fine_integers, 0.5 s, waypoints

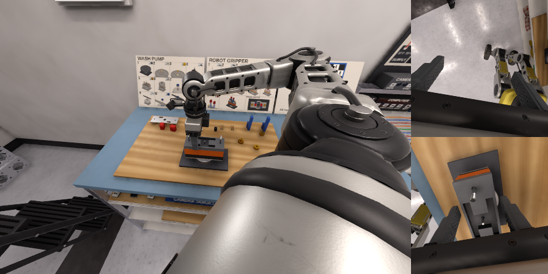R 345 -322 126, 0 0 -100, 55 -84 0, 65. L 288 365 387, 0 0 -100, 0 -100 0, 110. Base. Head -51 45. Camera 92 -63 497, 45 -55 -70, -77 -63 0
34545,-32194,12568,30088,8927,23,6537,28805,36471,38736,31410,17,9,11000,0,0,0,-8848,7810

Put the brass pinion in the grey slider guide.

30142,-41068,17071,31183,3578,60,3437,28802,36446,38725,31411,18,11,11000,-7,0,0,-8843,7808
